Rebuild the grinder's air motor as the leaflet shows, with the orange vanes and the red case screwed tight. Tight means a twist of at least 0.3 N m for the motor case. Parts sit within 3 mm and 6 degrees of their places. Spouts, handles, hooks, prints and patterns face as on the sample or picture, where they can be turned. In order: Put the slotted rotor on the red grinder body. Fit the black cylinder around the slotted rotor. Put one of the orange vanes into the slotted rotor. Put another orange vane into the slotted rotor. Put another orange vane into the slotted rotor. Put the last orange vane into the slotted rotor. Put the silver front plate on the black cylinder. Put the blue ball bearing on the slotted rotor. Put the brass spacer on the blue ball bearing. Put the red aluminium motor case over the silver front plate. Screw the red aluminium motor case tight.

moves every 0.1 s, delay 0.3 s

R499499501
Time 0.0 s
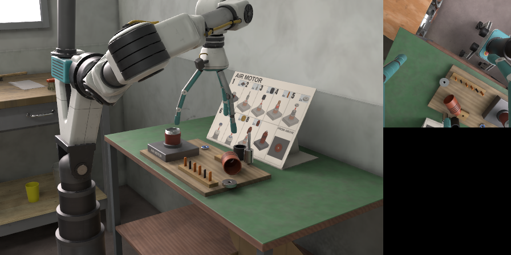C518 R513594555500600500444500583175t500404700i583548700m417548700e474535477

hold
R499500502501500500500
R500501503502499501500
R501502505504498501500e503514497
R503504508505497502500e507519496
R505507511507496502500e509524496
R506508514508495503500e512526497
R506509517509494503500e515530498
R507510521510492503500e517532499
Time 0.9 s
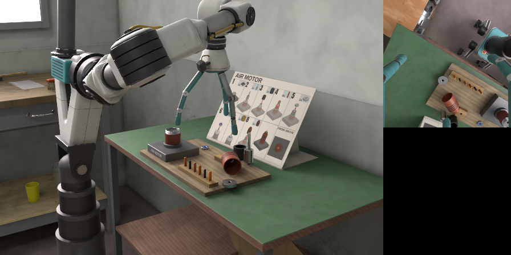C518 R514595557498600505442495581175t500404700i583548700m417548700e476540476

R508511525511490503500e520532503
R509511530511488504500e525531507
R508511535511487503500e528530511
R508510539510486503500e533529515
R507508543509484502500e535525520
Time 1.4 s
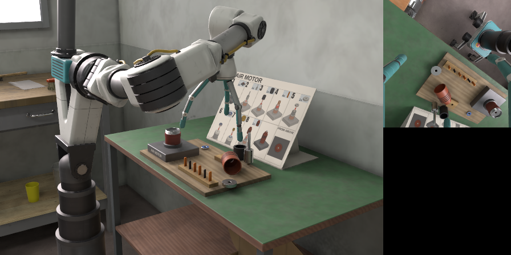C518 R517600566491598519434480572175t500404700i583548700m417548700e486555477

R507506545508483501500e537520525
R505505548507482500500
R504503549505481499500
R502501549503480497500e540507537
R503499548502480496500e534486535
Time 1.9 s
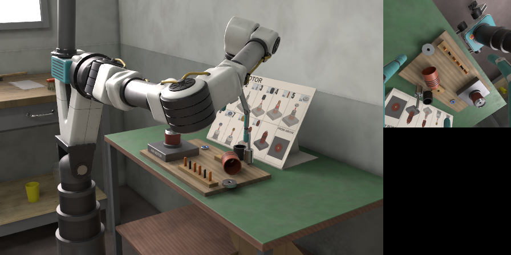C518 R520604584481594529421468552175t500404700i583548700m417548700e503566488

R502497546500481494500e530472535
R501495544498481493500e528466537
R502495540496482492500e526467539
R503495534495484492500
R504494528494485491500
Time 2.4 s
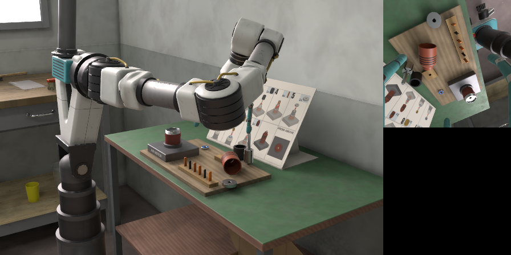C518 R521605604477594526408470526175t500404700i583548700m417548700e519562506

R505494524494487491500
R507493520493489490500e504455526
R507492516493490490500e499449523
R509490512493492490500e495449518
R509491509494493491500e495461517
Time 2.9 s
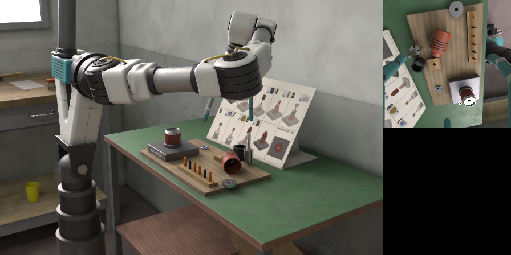C518 R524603617484598513402483505175t500404700i583548700m417548700e527551523

R508493506495495493500e496474512
R507493504496496494500e496479511
R505494502496497495500e497485508
R503495502e498491504
hold
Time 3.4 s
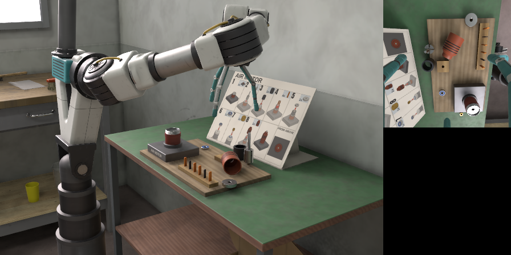C518 R528600621496600503400496495175t500404700i583548700m417548700e525533531

R500498501499500499500
R499498500500500499500
hold
hold
R498499500
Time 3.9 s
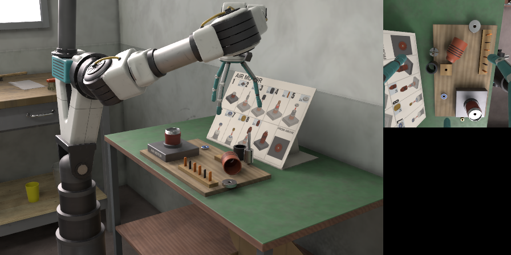C518 R530599621499600500400499493175t500404700i583548700m417548700e525530533

R499500501t500503500i498499500m502499500
R503502500t500508500i493496500m507496500
R508505499t500512500i490494500m510494500
R511508497t500511500i490494500m510494500
R512509497t500511500i491495500m509495500
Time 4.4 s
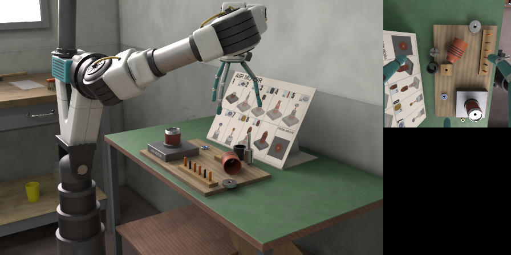C518 R530599621500600500400500493175t500406700i582547700m418547700e525531533

R512509498t500511500i490495500m510495500
R512509498t500511500i491495500m509495500
R511510498t500511500i491495500m509494500
R511510498t500511500i491494500m509494500
R510511498t500511500i491494500m510494500
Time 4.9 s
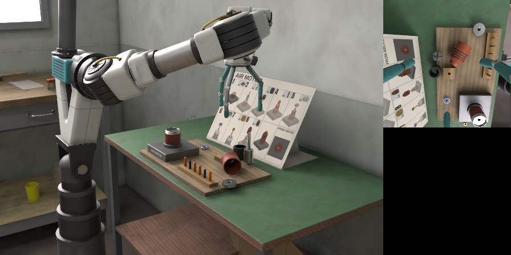C518 R535603621500600500400500493142t500423700i567539700m433539700e525533532

R510511498t500511500i490494500m510495500
R510512498t500511500i490495500m510495500
R509512498t500511500i490495500m510494500
R508513498t500512500i490494500m510494500
R508513499t500512500i490494500m510494500
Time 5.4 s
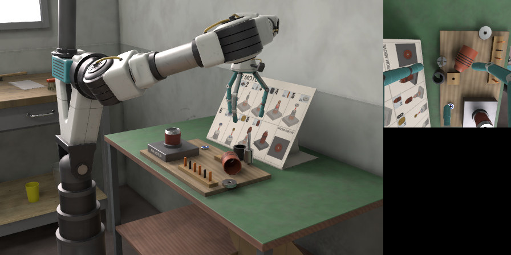C518 R541608620500600500400500493103t500443700i551529700m449529700e527536532

R507513499t500512500i490494500m510494500
R506512499t500512500i489494500m511494500
R503508499t500512500i489494500m511494500
R501503500500500499500t500513500i489494500m511494500e499498499
Rt500513500i489494500m511494500e499498499
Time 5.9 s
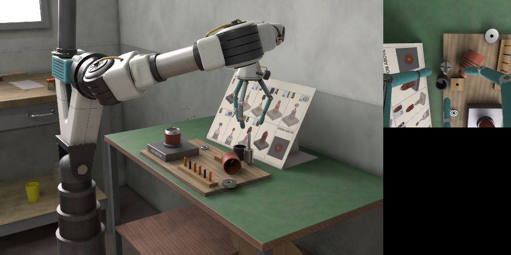C518 R545614619499600500400499493067t500462700i535520700m465520700e528539532

Rt500506500i490494500m510494500
Rt500504500i495497500m505497500
Rt500504499i497498499m503498499
Rt500511497i490494496m510494496
Rt500501500i499499500m501499500
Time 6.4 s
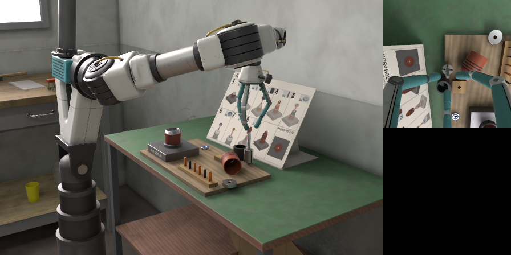C518 R546616619500600500400500493030t500479700i519511700m482511700e527538532

R497498501t500497501
R497497501
hold
R498498500
hold
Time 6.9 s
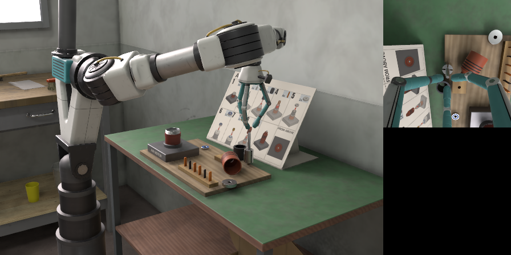C518 R546616619500600500400500493023t500482699i516509699m485509699e527538532

hold
R499508500
R499516499
R499524499
R499524499
R498521500
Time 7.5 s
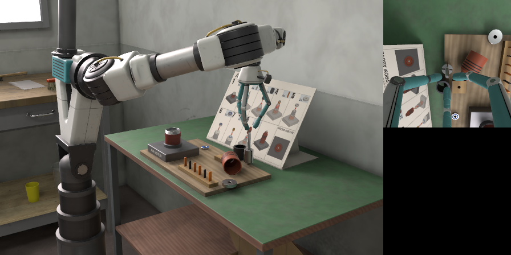C518 R546618619500600500400500493025t500481700i516509700m484509700e528539532

R499514500
R498507500
hold
R499500501
R499499501
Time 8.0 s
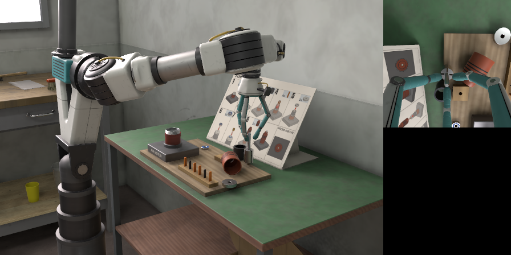C518 R546627618500600500400500493025t500481700i516509700m484509700e529543532

hold
hold
Rt500505500i496497500m505498500
hold
Rt500505500i495498500m505497500
Rt500505500i495498500m504497500
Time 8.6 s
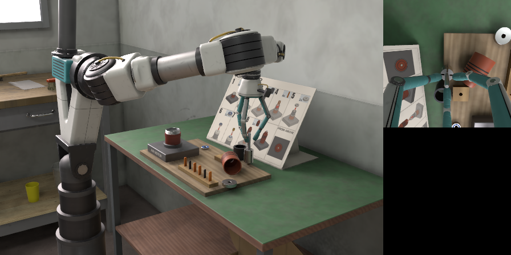C518 R546627618500600500400500493023t500482700i516509700m485509700e529543532

Rt500505500i495498500m504497500
Rt500505500i496497500m505497500
Rt500502500i495497500m505497500
Rt500504498i495497498m505497498
Rt500511496i487493494m512493494
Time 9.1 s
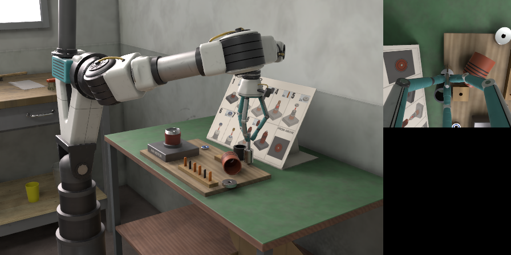C518 R546627618500600500400500493008t500490700i509506700m491505700e529543532

Rt500517493i480489490m520489490
R498496500t500517493i480488490m521488490
R498490500
R495481502t500515494
R489471505m521488490
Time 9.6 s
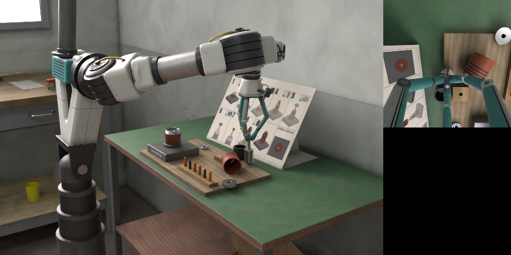C518 R546627618500600500400500493004t500492699i507505699m492504700e529543532

R479461509i480488490e496483504
R468454514499499500500e496479508
R459452518499498500500e496477511
R452454521e496476515
R448460523500498500500e496476518
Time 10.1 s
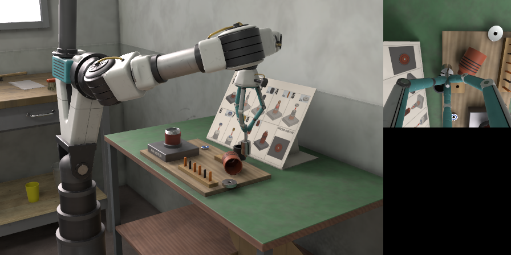C518 R540615621500600500400500493004t500492699i508504699m493505700e527537533

R444466525500498501500i479490490e496476522
R441475526500498501500
R439483528500498501500
R437491528500498500500
R436496528500498500500t500514495i478490490m520486490
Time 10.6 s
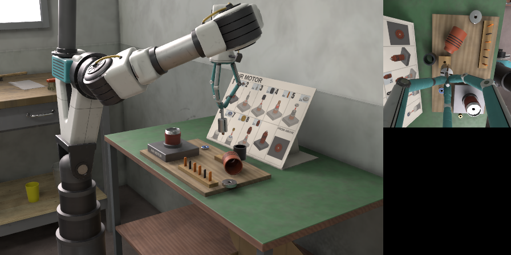C518 R518599630500600500401500489004t500492699i508504699m493505700e525526542

R436501527500498500500e495483539
R438505527500498501500e494485542
R446509523e494489538
R458512518500499501500
R472512511
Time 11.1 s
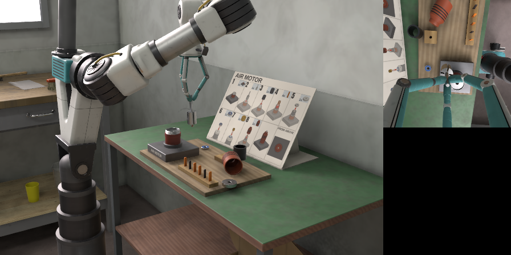C518 R491598642501600499401501486004t500492699i508504699m492504700e523517560

hold
hold
R498499500
Ri478491490m521487489
hold
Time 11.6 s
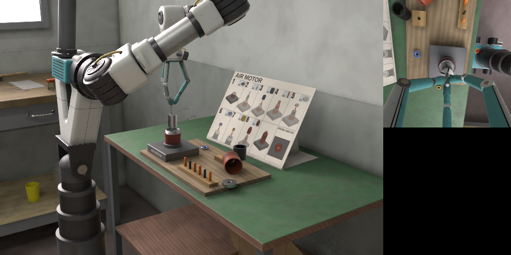C518 R480603646500600499401500486004t500492699i508504699m492504700e521516570

R499498501500498500500
R499500501500490502500
R499502502501483504500
R499504501500484504500
R500505501500489502500
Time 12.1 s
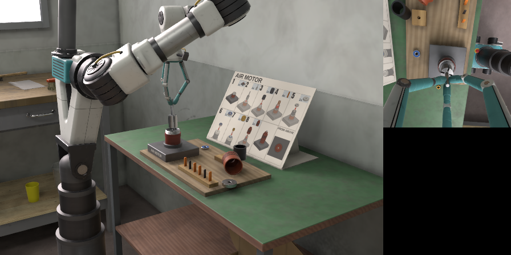C518 R480603646499600499402499482004t500492699i507505699m492504700e522516570

R499506501
R498506501
R498507500t500513495m522489489
R498507500
hold
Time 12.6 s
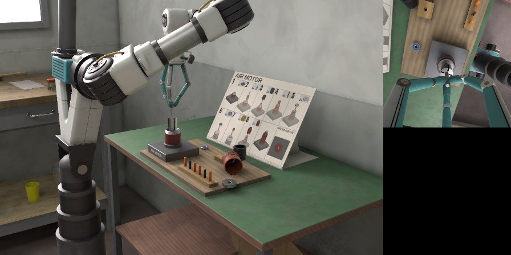C518 R480606647496600499406496467004t500492699i507505699m492504700e524521570

hold
hold
R499496501
R499491501
R498486500
R498484500
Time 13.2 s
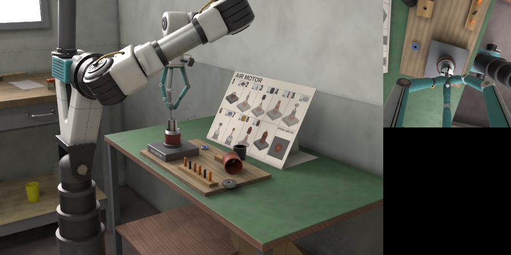C518 R480608647496600499406496467004t500492699i507505699m492504699e525522571

R498488500
hold
Ri479489490m523489489
hold
hold
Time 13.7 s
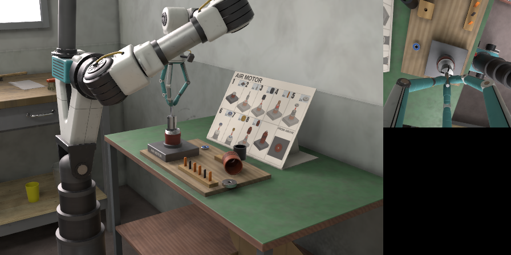C518 R480603647496600499406496467004t500492699i507505699m492504699e524520570

R499499500500496500500
R500500500500493501500
R500502500
R500504500
R499506500500499500500
